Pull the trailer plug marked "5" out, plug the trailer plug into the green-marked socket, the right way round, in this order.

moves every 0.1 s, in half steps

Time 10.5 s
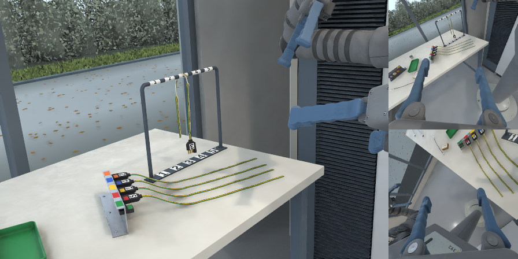C516 R554534501454577456487543589124e576537594 L549549401466538586590538518124e604601344

R500500500500500500491
R482510499502498500500
R456524496506496499477
R424542494510494500500
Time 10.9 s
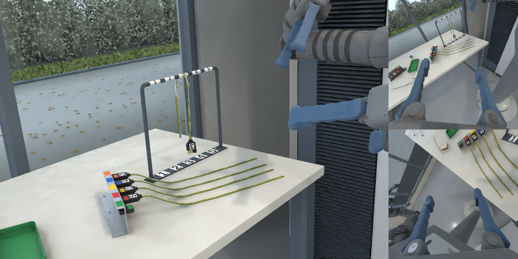C516 R551536501455578457486542590101e576538594 L549549401466538586590538518124e604601344

R398556493514494501478
R379566492516492501500
R370574490518492501485
R368578490518492501500
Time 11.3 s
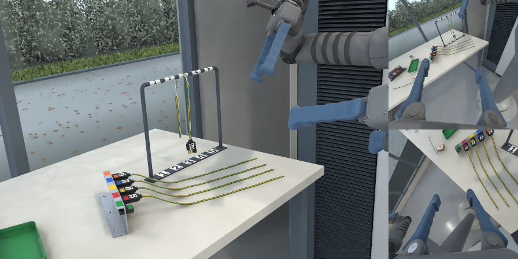C516 R533546499457582461482534592072e574540592 L549549401466538586590538518124e604601344

R366580489518492501486e466522463
R368580490520492502500e465522459
R368580490520492502485
R368582490520492502500
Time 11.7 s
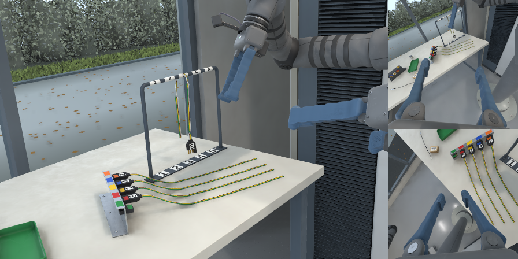C516 R513558497459585468478525594044e569543586 L549549401466538586590538518124e604601344

R370582490518492501492
R370584490518490501500
R372586489518490503500
R374590489520490504500
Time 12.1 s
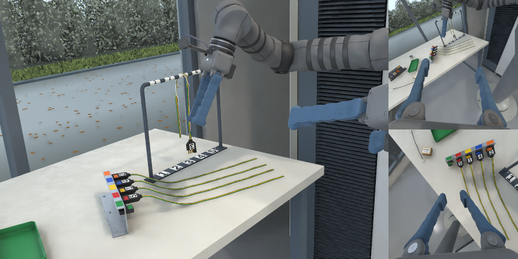C516 R493571495461588474473516595037e563545577 L549549401466538586590538518124e604601344

R376592487520492504500
R378596488520492502500
R381598486518492501500
R386604487518492503500e464530408
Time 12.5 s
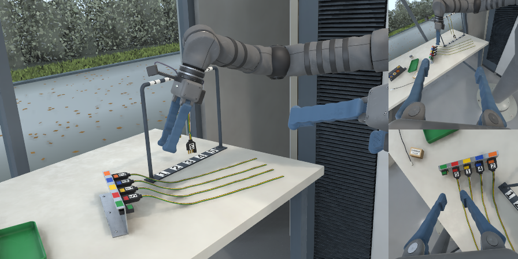C516 R474585493462591481468506595037e556547565 L549549401466538586590538518124e604601344

R393608486516492503500e469538405
R407610487
R425604486
R449580491504500503500
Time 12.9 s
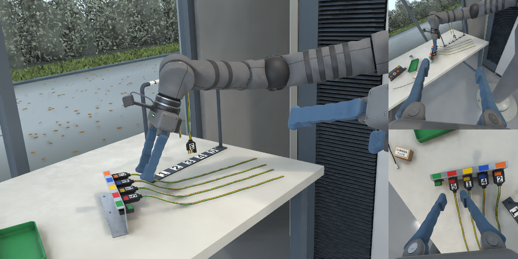C516 R460602491462591485465501594037e552553551 L549549401466538586590538518124e604601344

R471550493
hold
hold
hold
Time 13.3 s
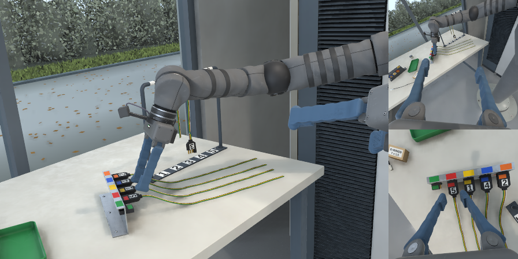C516 R457606490461591486465500594037e551555547 L549549401466538586590538518124e604601344

hold
R498502500
R494510501
R490522500
R486530497
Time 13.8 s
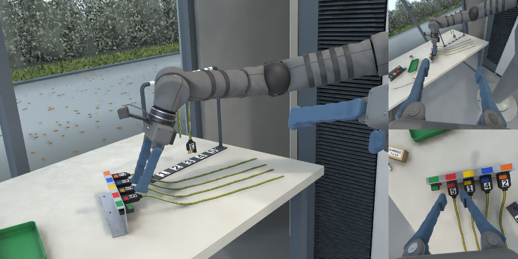C516 R457607490461591486466500594037e551556546 L549549401466538586590538518124e604601344

R485536495
R487534495e497504481
R489532496e497500485
R490524498
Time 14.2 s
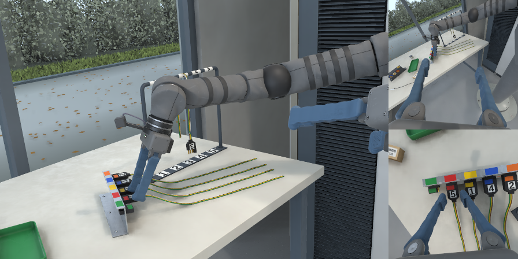C516 R455613490461591486466500594037e551557543 L549549401466538586590538518124e604601344

R492516497
R494510497
hold
hold
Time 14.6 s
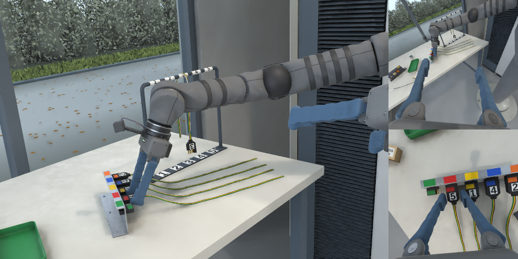C516 R454615489461591486466500594037e551557541 L549549401466538586590538518124e604601344

R500500500500500500463
hold
hold
R500500500
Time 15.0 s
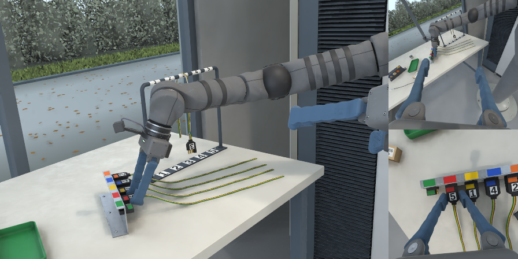C516 R454615489461591486466500594031e551557541 L549549401466538586590538518124e604601344

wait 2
R506500503500498500500
R509500506500494500500
R512500510500488500500
R514500513500486500500
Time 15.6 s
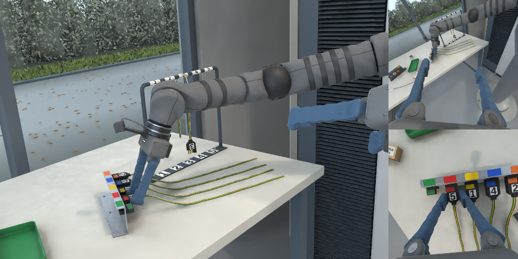C516 R454615490461591485463500593031e551557542 L548549401466538586590538519124e604601344

R517500507500502500500
R520498502500516498500
R519500506500508498500
R518500511501492496500
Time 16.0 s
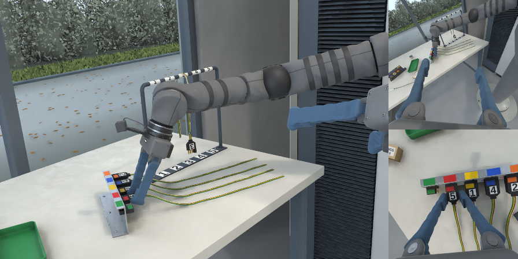C516 R454615490460590486465499594031e551558544 L548549401466538586591538518124e604601344

R519500508501496496500
R520500502501510496500
R519500508501506496500
R516500511501492496500
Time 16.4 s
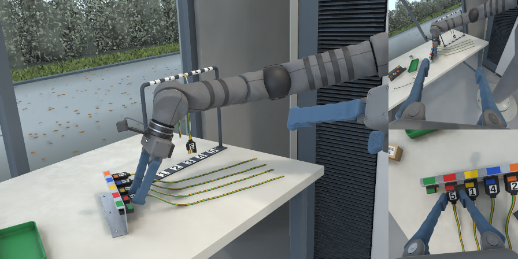C516 R455615490460590486465499594031e551558545 L548549401466538586591538518124e604601344

R519500508501496496500
R520500502501510496500
R519500508501506496500
R514500513500490498500
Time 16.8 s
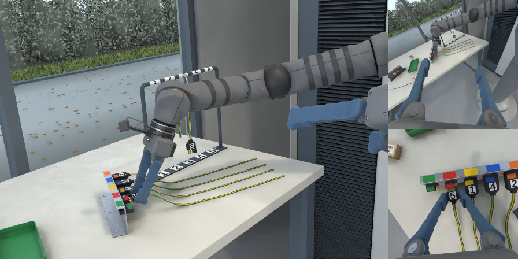C516 R456615490461591486466500594031e552558546 L549549401466538586590538518124e604601344

R508502510500490498500
R506502503500500500500
R507500497500508500500 L500500500
hold
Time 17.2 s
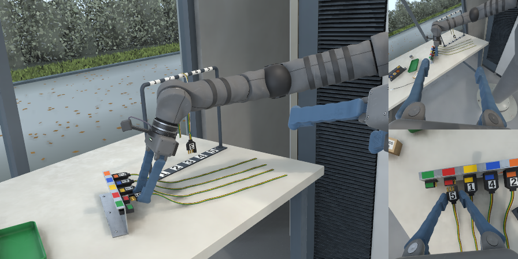C516 R458615491461591485463500593031e552558548 L549549401466538586590538519124e604601344

R502500498
L500500500
hold
hold
R509500496
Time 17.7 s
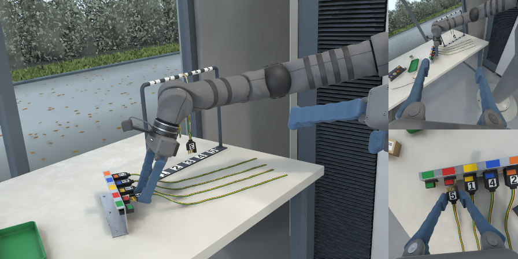C516 R458615491461591486465500594031e552558548 L549549401466538586590538518124e604601344

R518500489
R525500476500500502500
R527500464
R523500453500500502500
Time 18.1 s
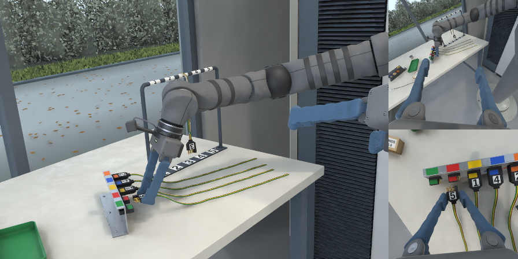C516 R461615488460591486465500594031e553559549 L549549401466538586590538518124e604601344

R518500448500502502500
R509500451
R500498457500500502500
R497498471
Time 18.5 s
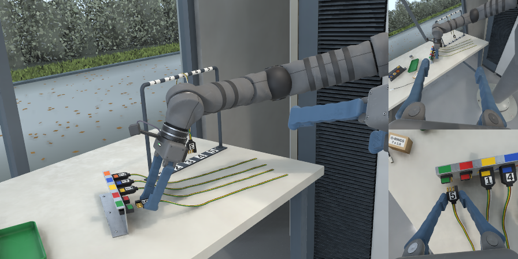C516 R463615481460590486465499594031e552559546 L549549401466538586590538518124e604601344

hold
hold
hold
hold
R496500499
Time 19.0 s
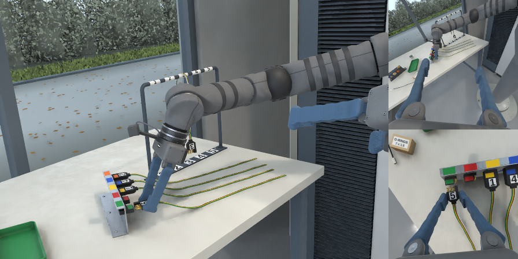C516 R463615479459590485465499594031e552559544 L549549401466538586590538518124e604601344

R492500497500502500500
R489500496
R489500496
R487500495
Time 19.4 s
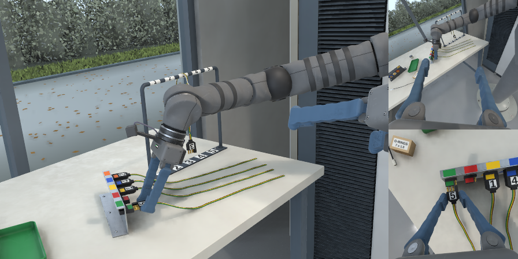C516 R462615479459590486466499594031e551558543 L549549401466538586590538518124e604601344

R485500495
R479500492500500502500
R474500489500502502500
R470498484499508504500
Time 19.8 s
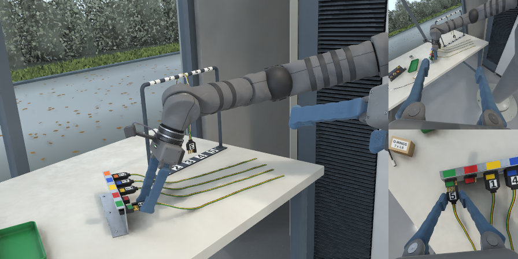C516 R461615478460591486467500594031e551558541 L549548401466538586590539518124e604601344

R468498484499510504500e490484464
R469498490499498506500e493480480
R470498497499484506500
R473496493499490506500
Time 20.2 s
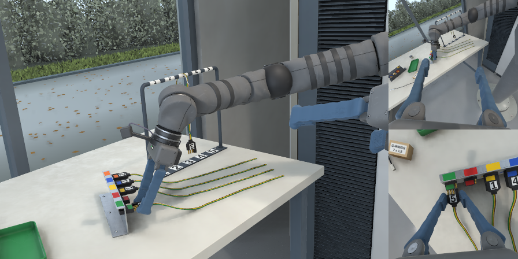C516 R459615478460591487469500595032e550556538 L549548401466538586590539518124e604601344

R478496488501504506500
R489498494499502504500
R488498498499490504500
R489498494500494502500
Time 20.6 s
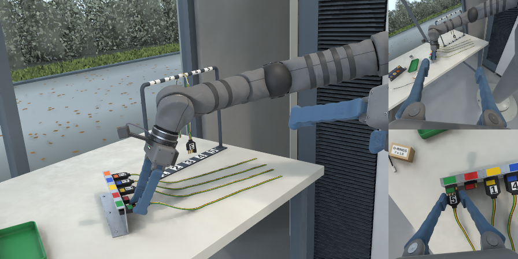C516 R457615477459590486468500595031e550555538 L549549401466538586590538518124e604601344

R490498488500508502500
R489498492500502502500
R486498497500490502500
R487498494500496502500
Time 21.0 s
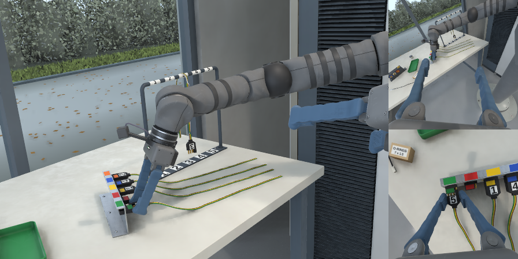C516 R457615477460590486468500595031e549555537 L549549401466538586590538518124e604601344

R490498488500508502500
R487498492501502504500
R484498497499490504500
R487498494499496504500
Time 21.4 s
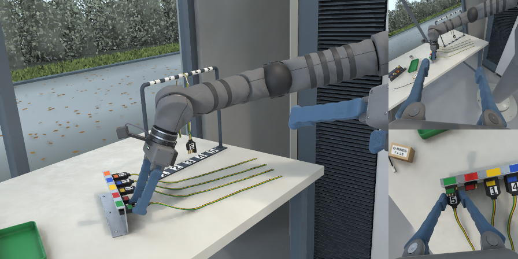C516 R457615477460590486468500595031e549555537 L549548401466538586590538518124e604601344

R488498488500508502500
R485498491500502502500
R484498497500490502500
R485498493499496504500
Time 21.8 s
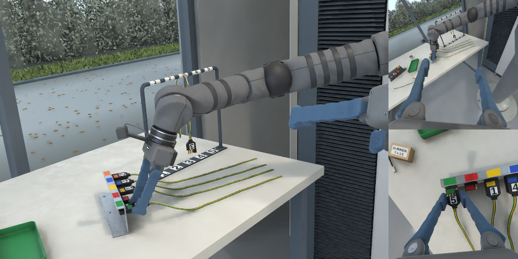C516 R457615477460591486467500595031e549554536 L549548401466538586590538518124e604601344

R486498487499510504500
R486498489499508504500
R485498493499496504500
R485498495500488502500
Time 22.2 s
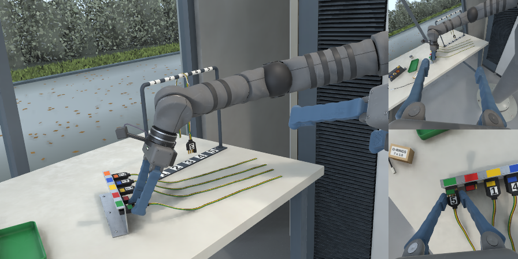C516 R457615477459591487469499595031e549554536 L549549401466538586590538518124e604601344

hold
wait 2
R487498495499498504500
hold
hold
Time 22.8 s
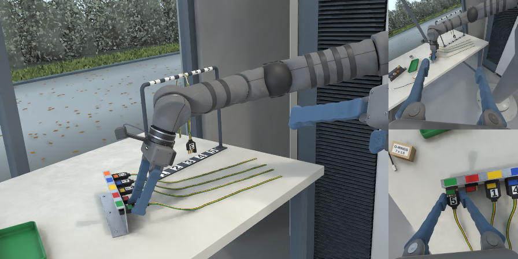C516 R456615477460591486465500594031e549554536 L549549401466538586590538518124e604601344

R492498499
R498498500499498504510
R500498500499498504507
hold
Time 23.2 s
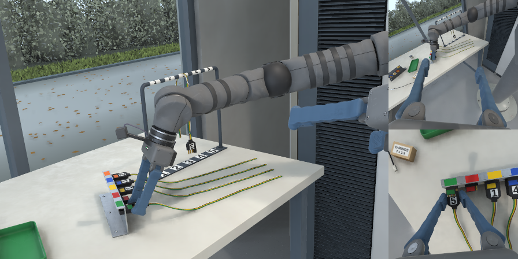C516 R456615477459590485465500594031e549554537 L549549401466538586590538519124e604601344

hold
R500498500
hold
hold
hold
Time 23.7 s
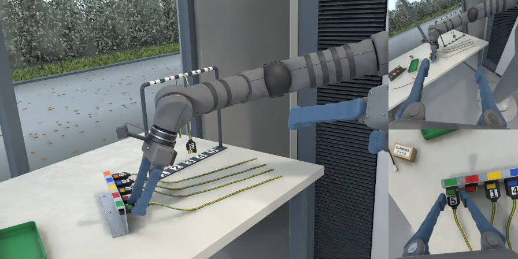C516 R456615477459590485465499594038e549554537 L549549401466538586590538518124e604601344

R502500500
R506500503500500498500
R511500504501500496500
R517500505501502496500
R519502506501502496500
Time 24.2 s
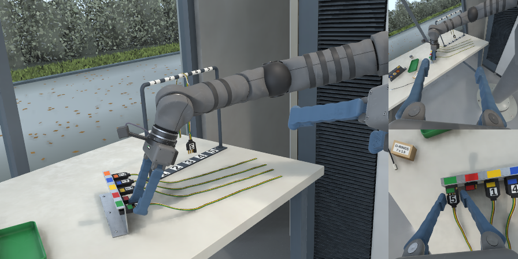C516 R458615477460590485465500594038e550554538 L549549401466538586590538518124e604601344

hold
R508500503
R502500500500500498500
hold
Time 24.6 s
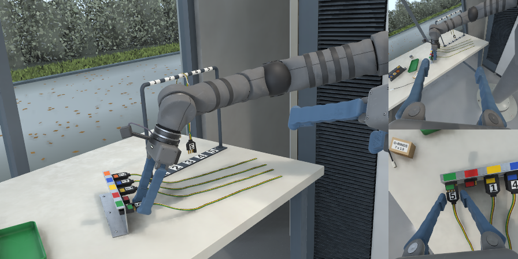C516 R459615478461591486465500594038e550554540 L549549401466538586590538518124e604601344

R500500500
R500500500500500500462
hold
hold
hold
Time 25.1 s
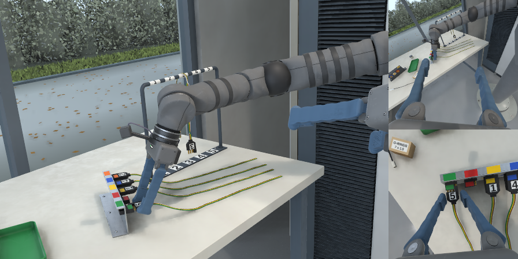C516 R459615478461591486465500594038e550554540 L549549401466538586590538518124e604601344

hold
hold
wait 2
R494498499
R490498498498496502500
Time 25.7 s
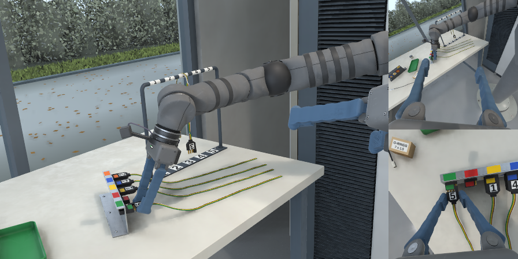C516 R459615478461591486465500594031e550554540 L549549401466538586590538518124e604601344

R484498501498490502500
R481498505497486504500
R483498495499500504500
R486498485499516504500
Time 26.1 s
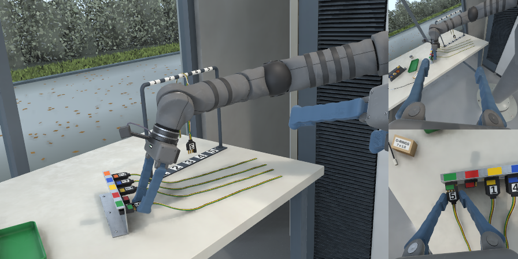C516 R459615478462591484463501593031e550554540 L549548401466538586590539518124e604601344

R483498493499508504500
R481498503499490504500
R482498497499494504500
R486498487499508504500
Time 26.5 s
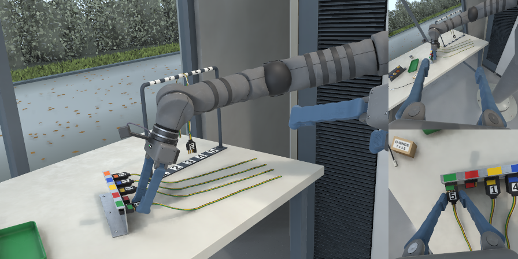C516 R459615478461591484464501593031e550554539 L549548401466538586590539518124e604601344

R483498495499504504500
R481498503500488502500
R482498497500494502500
R486498487499510504500
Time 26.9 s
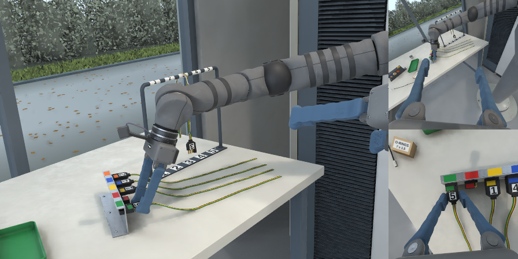C516 R459615478462591484464501593031e550554539 L549549401466538586590538518124e604601344

R483498493499504504500
R481498503499488504500
R482498501499486504500
R485498495499498504500
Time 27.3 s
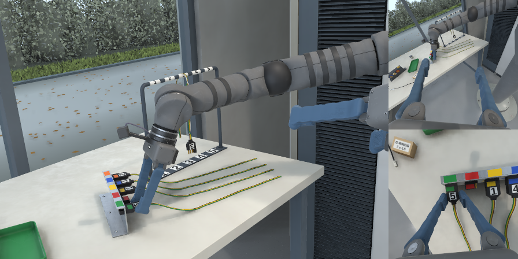C516 R458615478462591484462501593031e549554538 L549549401466538586590538518124e604601344

R487498494499508504500
hold
R487498494
hold
hold
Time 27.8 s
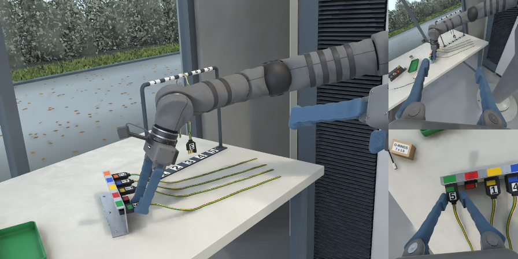C516 R458615477461591485466501594031e549554538 L549549401466538586590538518124e604601344

R492498497
R496498499
R500498500
R504498501
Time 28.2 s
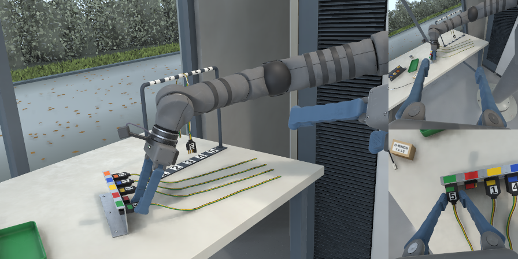C516 R458615477461591485466501594031e549554539 L549549401466538586590538519124e604601344

R506498501
hold
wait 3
R502498500
R500498500500500500510
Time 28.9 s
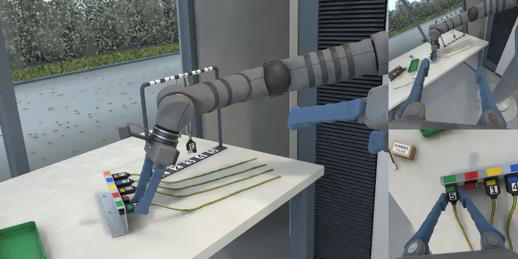C516 R458615477460590485466500594031e550554540 L548549401466538586590538518124e604601344

R500498500500500500507
hold
hold
hold
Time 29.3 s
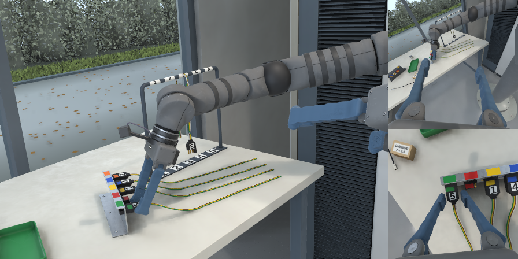C516 R458615478460590485466500594041e550554539 L549549401466538586590538518124e604601344

hold
hold
R502496500
R506488501
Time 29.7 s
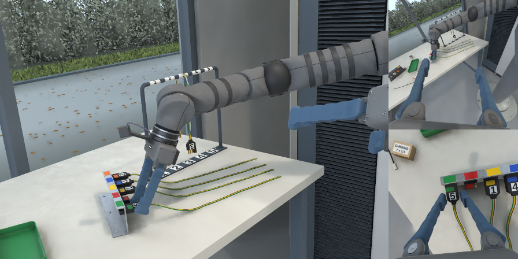C516 R458615478460590485466500594038e550554539 L549549401466538586590538518124e604601344

R511472504
R519456506
R526438511e502472533
R530424512e503464539
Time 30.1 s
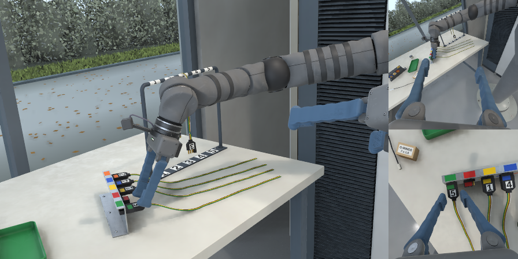C516 R461609478460590485466500594038e550551543 L549549401466538586590538518124e604601344

R532414512e503456539
R532410512e504450535
R531416510500500498500e503452529
R527428509
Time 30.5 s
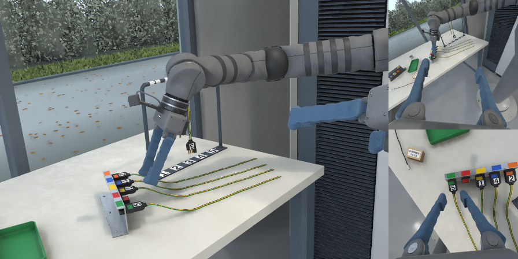C516 R465596480459590485466500594038e550544549 L549549401466538586590538518124e604601344

R517452505
R509474504
hold
hold
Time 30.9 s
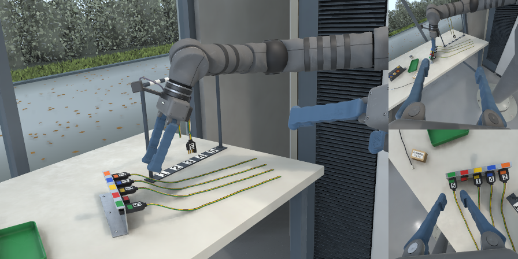C516 R468590481460590485466500594038e550541551 L549549401466538586590538518124e604601344

hold
hold
hold
hold
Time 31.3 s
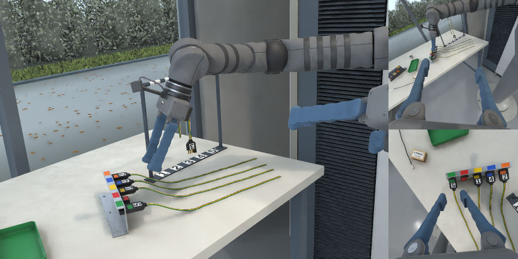C516 R468590481460590485466500594038e550541551 L549549401466538586590538518124e604601344

hold
hold
hold
